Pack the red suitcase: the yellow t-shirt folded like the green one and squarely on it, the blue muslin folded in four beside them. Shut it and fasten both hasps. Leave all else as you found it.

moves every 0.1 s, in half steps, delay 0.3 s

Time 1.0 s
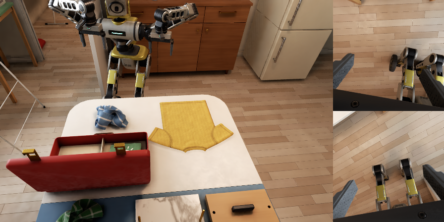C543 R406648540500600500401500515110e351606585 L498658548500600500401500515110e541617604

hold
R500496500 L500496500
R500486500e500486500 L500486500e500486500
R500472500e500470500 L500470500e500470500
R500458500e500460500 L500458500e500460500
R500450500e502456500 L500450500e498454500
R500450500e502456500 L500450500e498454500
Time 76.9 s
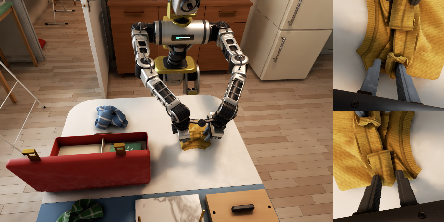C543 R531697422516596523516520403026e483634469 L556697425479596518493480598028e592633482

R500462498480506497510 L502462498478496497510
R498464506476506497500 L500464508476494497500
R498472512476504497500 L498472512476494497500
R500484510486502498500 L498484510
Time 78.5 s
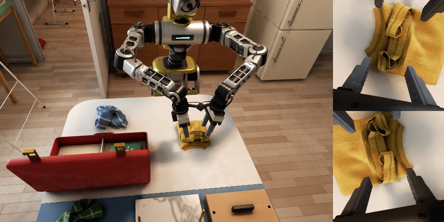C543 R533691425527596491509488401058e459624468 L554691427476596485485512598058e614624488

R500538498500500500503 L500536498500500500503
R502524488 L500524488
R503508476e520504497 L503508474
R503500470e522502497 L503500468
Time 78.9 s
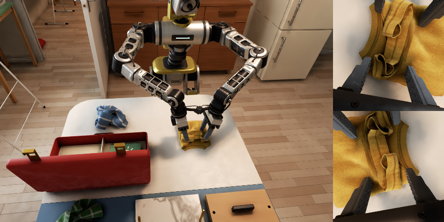C543 R533699425529595490508487401061e458629468 L553699428475595484485513598058e614628488

R503498466e522502499 L503500468
R505500468 L505500468
R505498468 L505498468
R503502470 L503500470
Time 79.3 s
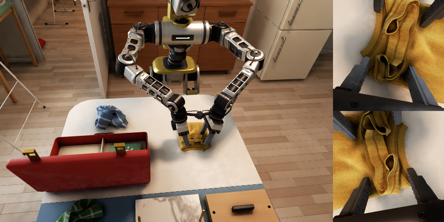C543 R533700418529595490508487401061e463630468 L554700421475595484485513598061e610630486

R503502470 L503502470
R503502468 L503502468
R505500468 L503502468
R505502468498500500500 L503502468
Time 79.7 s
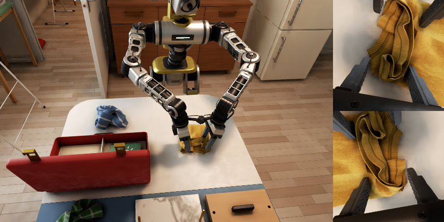C543 R534700411529595490508487401061e469632468 L555700414475595484485513598061e604632485

R505502468 L503502468
R503502468 L503502468
R503498470 L505498468
R503482476 L503482474
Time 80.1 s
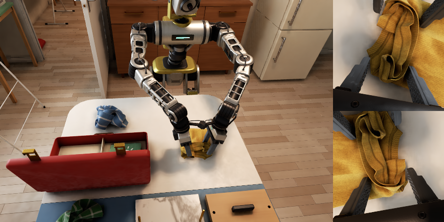C543 R535700404529595489508487401061e478635468 L556700407475595484485513598061e596635483

R503462482 L503462484
R500442494 L502442496
R500438508 L500438508
R496458510 L500458508
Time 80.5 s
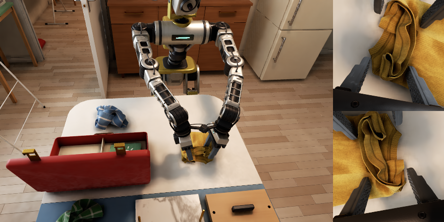C543 R536696400529595489508487401061e489634470 L556696402474595484485513598061e586634481

R500484504 L500484504
R500500500
hold
hold
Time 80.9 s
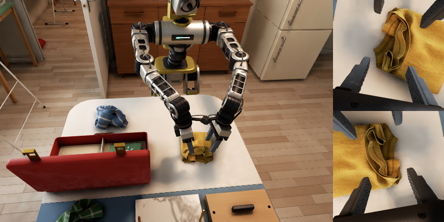C543 R535688401528595489508486401061e482629468 L556688404475595484485513598061e592629481

R500500500
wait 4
R499500516502500504496 L500500504498498506490e524492505
R497500532504500508492 L500500508496498512477
R495500542506498510500 L504498512493498516500
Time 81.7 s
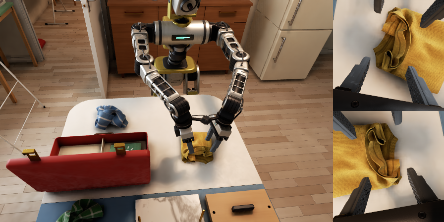C543 R536688402528595489508487401061e482629468 L556688404474595483485513598061e592629481

R494502546508498512495e476482497 L501500516495498518485
R496504546508498514500e484482499 L499500520495498518500
R496504546507498516496 L497500522493498520486
R499506544507498516500 L499500524493498522500
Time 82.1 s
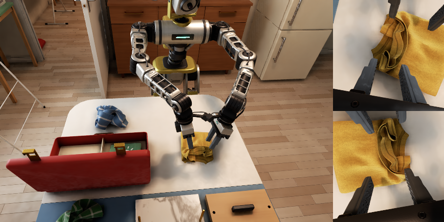C543 R535688411520598494510491401048e476626468 L556688407464591479481515597023e603629484

R503508542505500516500 L497500526493498520493
R509518536505500518500 L493506530493498516500
R511528530505498516500 L487514530496500512500
R509536520504500512500 L485530522
